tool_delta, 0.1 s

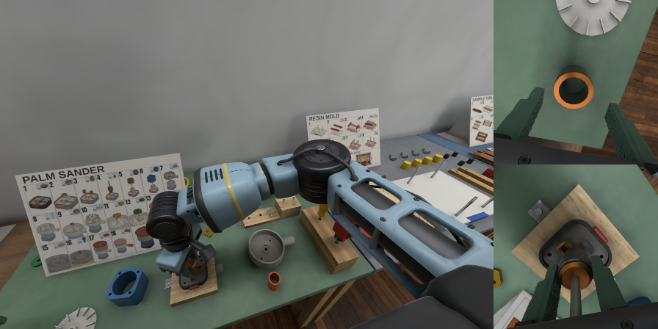R -152 494 217, 2 100 -1, -24 0 -97, 33. L -520 486 61, 0 100 -1, 27 -1 -96, 69. Base. Head -16 36. Camera 566, 0 59 80, 100 0 0

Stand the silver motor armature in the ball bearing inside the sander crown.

R500500500500500500511 L500500500 B500500500
